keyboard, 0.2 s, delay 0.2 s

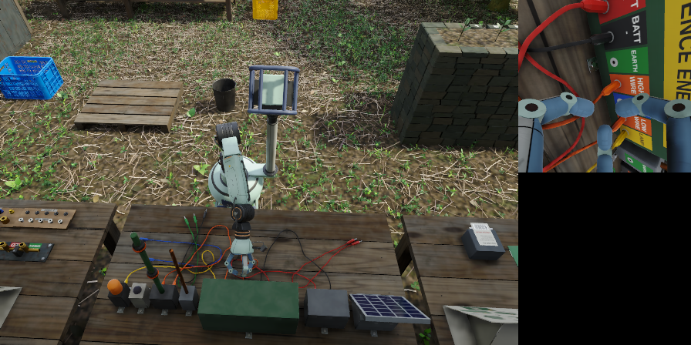R -73 1292 621, -2 66 -75, -69 -55 -47, 28, tips 0 -22 133, 19 11 133, -19 11 133. Base. Camera 1359, 0 74 67, 100 0 0

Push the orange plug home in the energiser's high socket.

> a2 r2 w5 i2 q3
